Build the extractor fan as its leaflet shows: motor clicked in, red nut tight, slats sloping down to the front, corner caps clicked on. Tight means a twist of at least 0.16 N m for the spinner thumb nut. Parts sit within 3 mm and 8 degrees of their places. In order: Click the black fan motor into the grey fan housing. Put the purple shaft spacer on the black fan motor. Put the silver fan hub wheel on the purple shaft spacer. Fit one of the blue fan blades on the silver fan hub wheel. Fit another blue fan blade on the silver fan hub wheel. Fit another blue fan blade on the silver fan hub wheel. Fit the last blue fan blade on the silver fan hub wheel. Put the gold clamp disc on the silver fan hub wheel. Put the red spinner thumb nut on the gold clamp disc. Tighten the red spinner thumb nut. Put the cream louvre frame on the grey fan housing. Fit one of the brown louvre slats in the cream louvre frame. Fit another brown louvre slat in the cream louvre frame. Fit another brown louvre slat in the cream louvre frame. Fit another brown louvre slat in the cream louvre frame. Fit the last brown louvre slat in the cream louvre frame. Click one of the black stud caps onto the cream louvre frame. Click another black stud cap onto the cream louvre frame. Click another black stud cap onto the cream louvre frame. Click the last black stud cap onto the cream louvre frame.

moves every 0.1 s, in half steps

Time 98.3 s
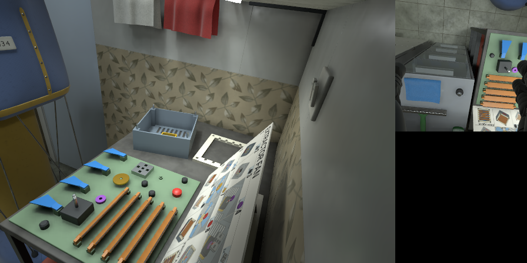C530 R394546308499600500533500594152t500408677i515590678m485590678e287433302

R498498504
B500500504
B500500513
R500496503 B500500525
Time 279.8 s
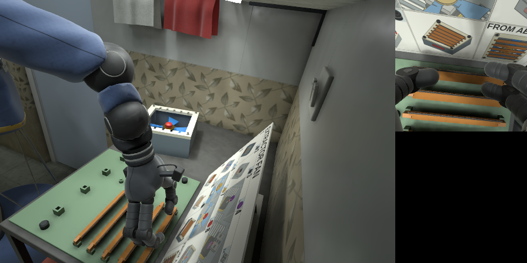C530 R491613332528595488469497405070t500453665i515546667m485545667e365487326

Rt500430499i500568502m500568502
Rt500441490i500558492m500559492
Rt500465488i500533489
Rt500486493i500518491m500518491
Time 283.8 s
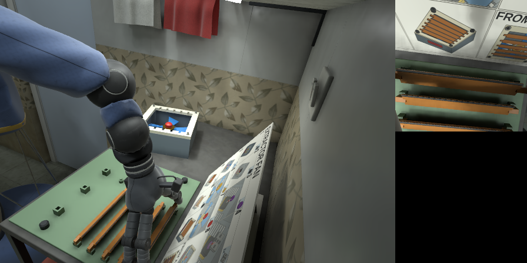C530 R490620332528595488469497405152t500393667i515601671m485606669e367491325

R492466532500498497500
R489462552500496497500
R484460573499496496500
R481462587500496494500
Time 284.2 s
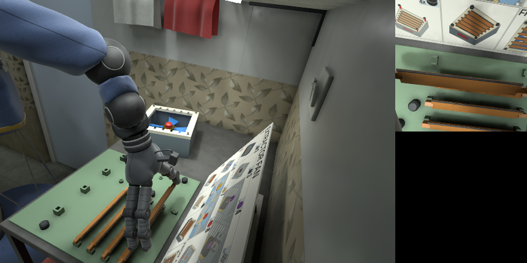C530 R488612344531594488471497404152t500393667i515601671m485606669e364486327

R481464596500494494500e497498500
R481464599500494494500
R481466601500494494500
R479466600500494494500
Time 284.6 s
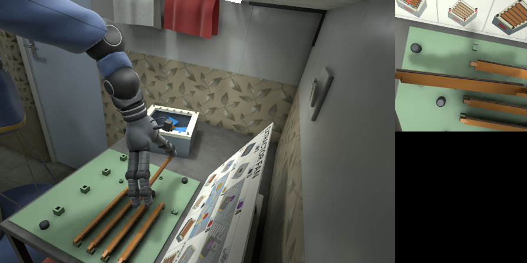C530 R484604368536593489475498403152t500393667i515601671m485606669e363483328

R478466601499494496500
R479468600499494496500
R481472601499494493500
R481476601499494493500
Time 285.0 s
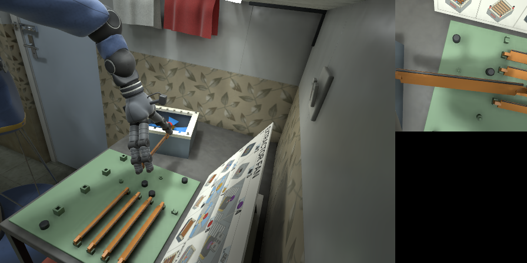C530 R479598391541590489479497402152t500393667i515601671m485606669e367480332

R479482603500494494500
R479488606500492494500
R479494606500492494500
R479496606500494494500
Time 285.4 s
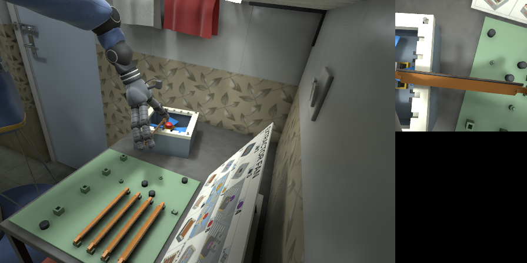C530 R475596414546588490484497401152t500393667i515601671m485606669e377478339

R478496604499494493500
R478496604499494493500e567504544
R478498598499494493500e565504548
R481502590500494494500e561504550
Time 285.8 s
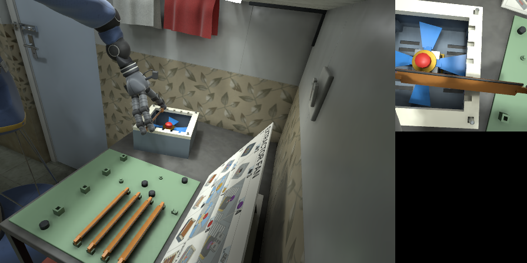C530 R471596436551586490487496401152t500393667i515601671m485606669e391476352

R482504583499494496500e557502551
R484506576499496496500
R486508558500496497500
R491510539501496499500
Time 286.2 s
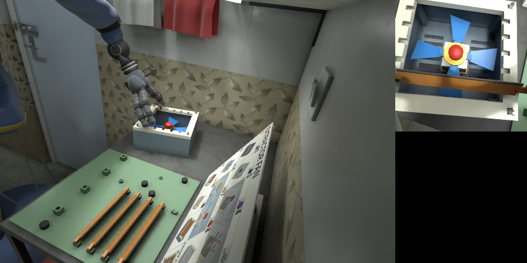C530 R468599451553584490490495401152t500393667i515601671m485606669e402471367

R494508520501498499500
R496502507
R496498504
hold
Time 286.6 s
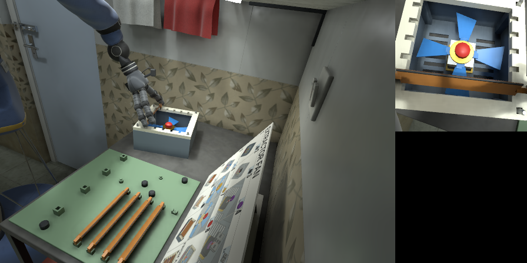C530 R468600453554584491490495401152t500393667i515601671m485606669e404471371

hold
R497500500501498499500
R497502500
hold
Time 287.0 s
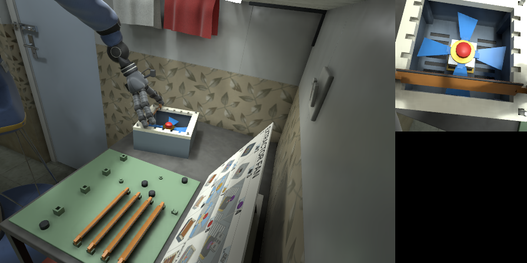C530 R468600453554584492491496400152t500393667i515601671m485606669e404472369

R499500501
R499500501
R497500500
R494500500
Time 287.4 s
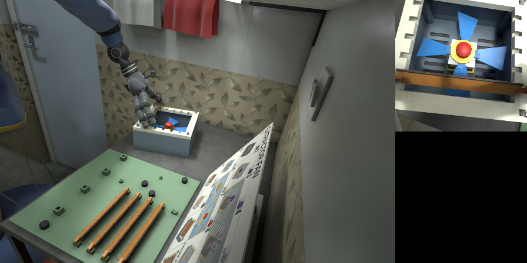C530 R468601453554584492491496400152t500393667i515601671m485606669e404472370

R492500500500500503500
R494500500501500513500
R500498500504500521500
R503500500505500526500
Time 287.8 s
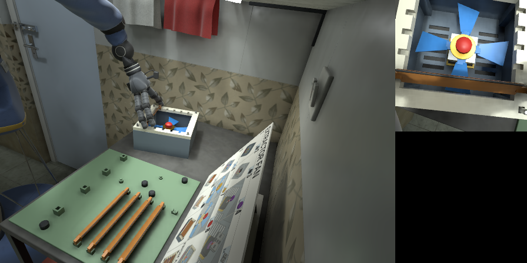C530 R468602453544589493492497400152t500393667i515601671m485606669e404474367

R504500502505500526500
R504500502504500524500
R503500500504500518500
R503500500m500496503
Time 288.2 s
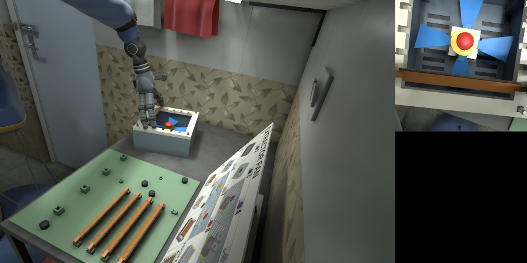C530 R468602453529595495492498400152t500394668i515601671m485606669e405477365

R500500500500500503500
hold
Rm500495502
Ri500500501
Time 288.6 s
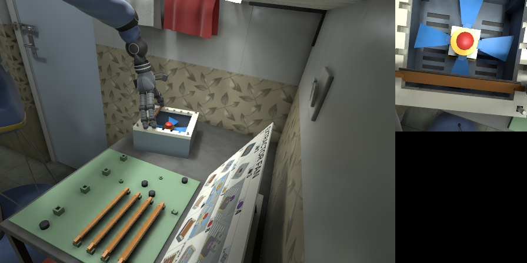C530 R468602453528596495492497400152t500394668i515601671m485605669e405477365

Rt500498498i500504498m500500499
Rt500492493i500512493m500508495
Rt500488490i500516490m500513492
Rt500488490i500514490m500513491
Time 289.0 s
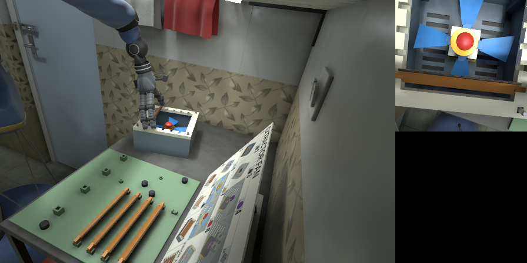C530 R469603453529596495492497400152t500385660i515614664m485614664e405477365

R497496500t500493494i500508494m500508494
hold
R497492500
R497492500
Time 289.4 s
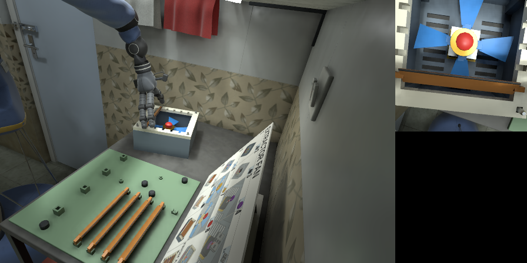C530 R469602453529596495492497400152t500381656i515618660m485618660e405477365

hold
hold
R497494500
R497492500
R497488497
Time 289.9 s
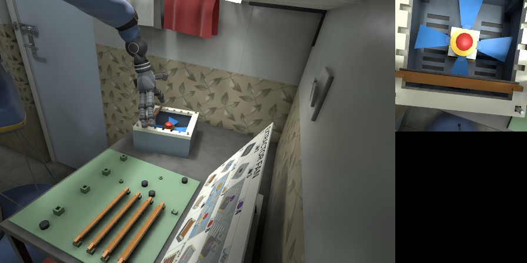C530 R469601453529596495492497400152t500381656i515618660m485618660e405477365

R497482491
R498478477
R501476460500502500500
R504478438500504500500
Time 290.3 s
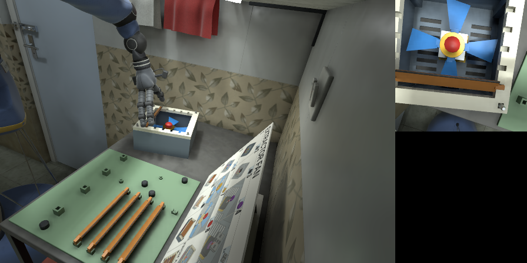C530 R469597446529596495491498400152t500381656i515618660m485618660e401477359

R506484420500506500500
R505492407499506499500e449510444
R507498403499506499500e439486459
R508498398499508499500e440496458
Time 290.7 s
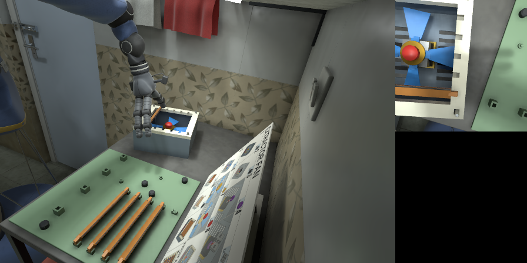C530 R472596425529596495487499401152t500381656i515618660m485618660e389479347

R507502397499508499500e447514451
R508504396497506500500
R508504396497506500500
R508506396499508499500
